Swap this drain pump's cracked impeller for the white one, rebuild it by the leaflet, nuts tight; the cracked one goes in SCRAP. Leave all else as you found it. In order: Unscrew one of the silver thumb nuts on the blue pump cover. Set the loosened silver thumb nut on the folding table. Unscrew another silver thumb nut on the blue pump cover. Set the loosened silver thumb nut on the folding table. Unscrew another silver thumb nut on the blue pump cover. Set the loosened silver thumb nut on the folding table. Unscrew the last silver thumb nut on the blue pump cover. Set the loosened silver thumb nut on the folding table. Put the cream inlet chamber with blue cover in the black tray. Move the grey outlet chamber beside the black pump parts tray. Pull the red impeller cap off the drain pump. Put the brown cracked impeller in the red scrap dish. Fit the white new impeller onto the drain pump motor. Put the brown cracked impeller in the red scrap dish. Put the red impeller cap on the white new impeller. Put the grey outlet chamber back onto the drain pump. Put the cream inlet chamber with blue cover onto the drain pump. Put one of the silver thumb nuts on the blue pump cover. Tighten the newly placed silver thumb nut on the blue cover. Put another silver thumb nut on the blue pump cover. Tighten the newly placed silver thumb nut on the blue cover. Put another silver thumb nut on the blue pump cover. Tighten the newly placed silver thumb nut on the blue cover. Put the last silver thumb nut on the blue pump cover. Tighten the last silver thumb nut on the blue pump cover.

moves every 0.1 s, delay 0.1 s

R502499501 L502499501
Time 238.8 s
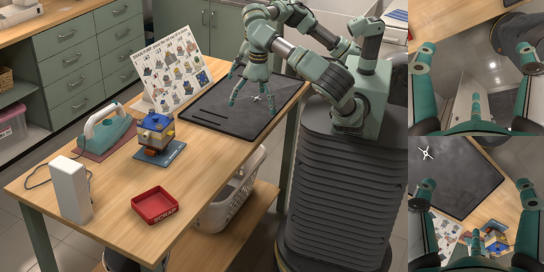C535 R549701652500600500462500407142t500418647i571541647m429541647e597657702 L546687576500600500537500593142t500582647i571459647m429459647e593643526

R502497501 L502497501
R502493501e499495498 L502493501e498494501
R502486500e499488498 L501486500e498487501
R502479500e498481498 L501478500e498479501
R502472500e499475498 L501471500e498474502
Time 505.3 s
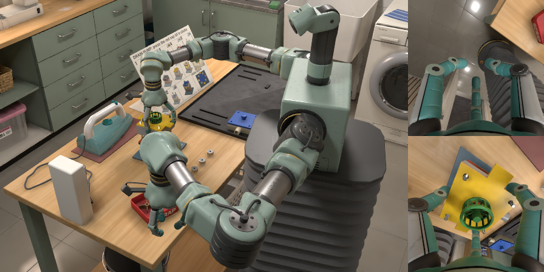C535 R458727605499600500544501590108t500444647i558533647m445531647e522664637 L479705453500600500452500587037t500527646i523487646m477487646e519655396

hold
hold
hold
hold
hold
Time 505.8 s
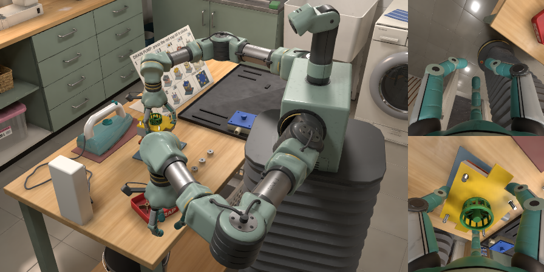C535 R458728606499600500544501590108t500444647i558533647m445531647e522664637 L479705453500600500452500587037t500527646i523487646m477487646e519655396

hold
R501499500
R501501500
R501503500
R502505500
R502506500t500524497i447481491
R502506500
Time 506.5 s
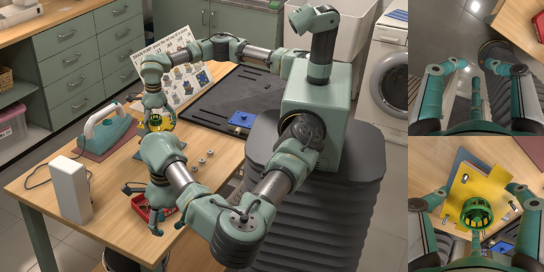C535 R458730605500600500544500590108t500444647i558533647m445531647e522665637 L479705453500600500452500587037t500527646i523487646m477487646e519655396

R502505501500500500500
R501505501m551481489
R501505501
R501505501
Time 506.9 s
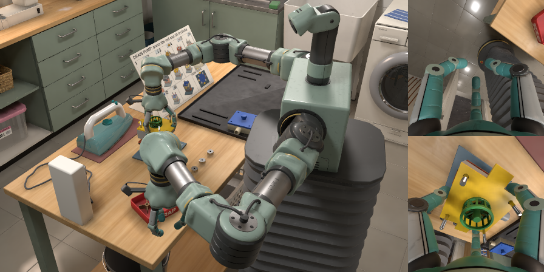C535 R458732605500600500544500590108t500444647i558533647m445531647e522667637 L479705453500600500452500587037t500527646i523487646m477487646e519655396

R502505501
R502505500
R502506500
R502506500
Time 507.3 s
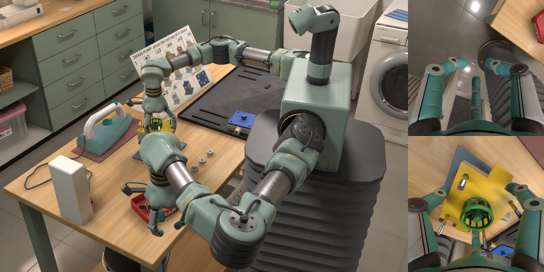C535 R458734605500600500544500590108t500444647i558533647m445531647e522668637 L479705453500600500452500587037t500527646i523487646m477487646e519655396

hold
R501502501
hold
hold
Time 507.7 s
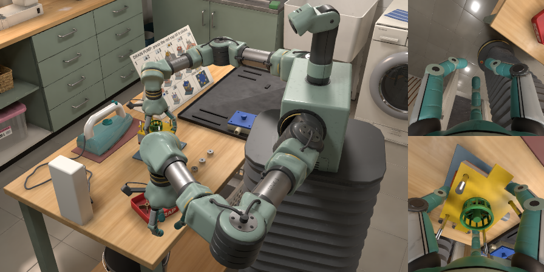C535 R458736605500600500544500590108t500444647i558533647m445531647e522669636 L479705453500600500452500587037t500527646i523487646m477487646e519655396

hold
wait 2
R502500501500499500500t500517499i461481497m537482496
Rt500506500i486495501m514495501
R501500501500500500500t500499500i501500500m500501500
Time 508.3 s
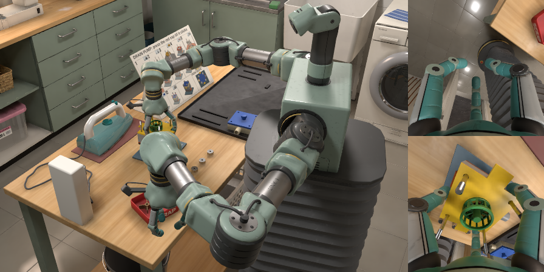C535 R458736605500600500544500590108t500444647i558533647m445531647e521669636 L479705453500600500452500587037t500527646i523487646m477487646e519655396

R501500500t500498500i502501500m499502500
R502500500500500500500t500497500i503502500m498502500
Rt500496500i503502500m498502500
R502499501500500500500t500485500i509506500m491506500
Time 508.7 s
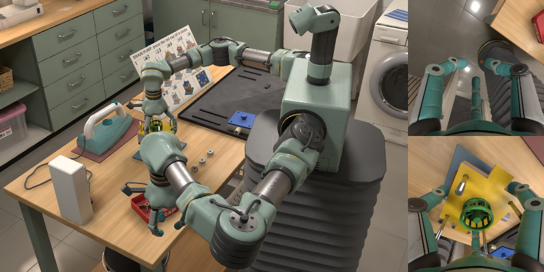C535 R458736605500600500544500590114t500441647i560534647m441533647e521669636 L479705453500600500452500587037t500527646i523487646m477487646e519655396

Ri507505500m493505500
Ri503502499m496503500
Ri497499499
Rt500499499
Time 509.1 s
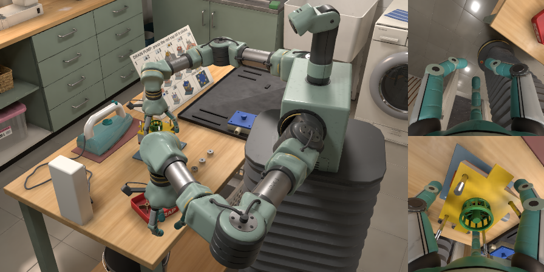C535 R458737606500600500544500590136t500427647i568539647m434538647e521669636 L479705453500600500452500587037t500527646i523487646m477487646e519655396

Ri498499500
hold
R501498500t500499500
R501494500
R502488500
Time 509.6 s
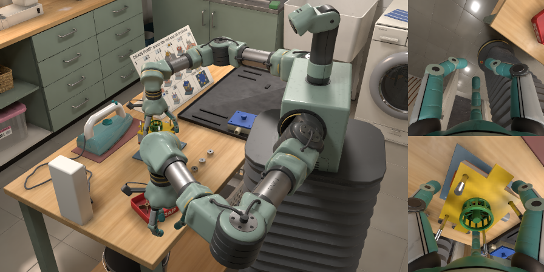C535 R458737606500600500544500590134t500425646i565538647m434538647e521669636 L479705453500600500452500587037t500527646i523487646m477487646e519655396

R502477501
R502466501t500498500i502501500m499501500
R502454501
R502448501500501500500
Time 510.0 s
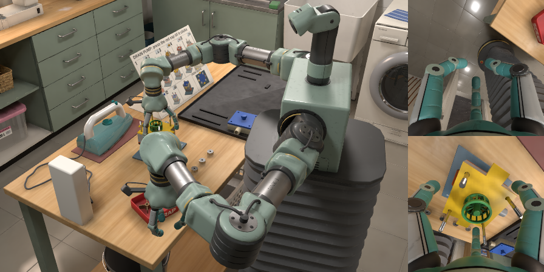C535 R458731605500600500544500590135t500424646i565538647m434538647e521666637 L479705453500600500452500587037t500527646i523487646m477487646e519655396

R506449502500504500500
R512456505500510500500
R524468512500523500500
R537480518499536500500e525498528
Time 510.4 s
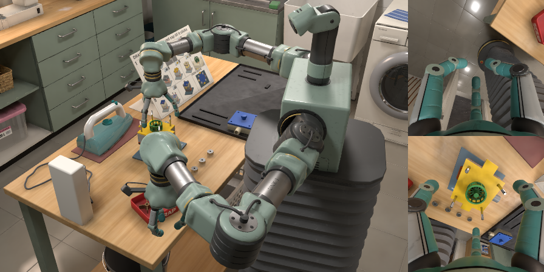C535 R459716606500600500547500588138t500423646i567539647m433539647e522656638 L479705453500600500452500587037t500527646i523487646m477487646e519655396

R551489526499551500500e537510539
R562495532500562500500e548514545
R569498535500570500500e553517545
R572499536500574499500
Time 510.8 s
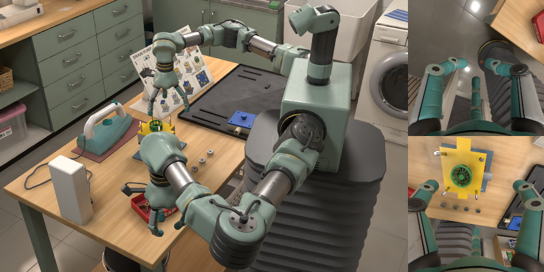C535 R472712612499600500581501559138t500423646i567539647m433539647e533657649 L479705453500600500452500587037t500527646i523487646m477487646e519655396

R573499536499575499500
R573500536499575499500
R573506537500575499500
R573514536500575499500
